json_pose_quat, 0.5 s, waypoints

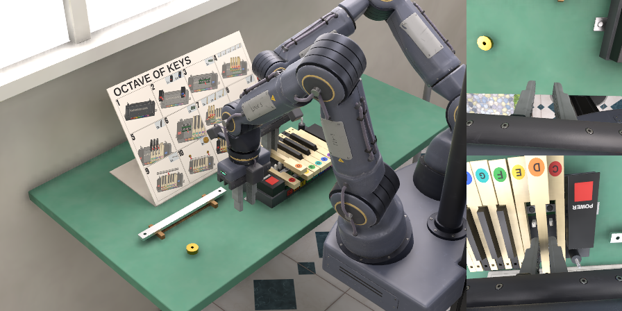R 417 95 87, 0 0 -100, 0 100 0, 11. L 303 295 106, -1 0 -100, -7 -100 0, 25. Base. Camera -578 1160 1132, 59 -56 -59, -70 -72 -2
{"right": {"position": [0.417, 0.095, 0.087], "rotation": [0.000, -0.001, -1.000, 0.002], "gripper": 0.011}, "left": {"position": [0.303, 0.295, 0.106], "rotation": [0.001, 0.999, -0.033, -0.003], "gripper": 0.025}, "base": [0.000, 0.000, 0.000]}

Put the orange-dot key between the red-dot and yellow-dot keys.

{"right": {"position": [0.416, 0.094, 0.077], "rotation": [-0.001, 0.001, -1.000, 0.001], "gripper": 0.000}}
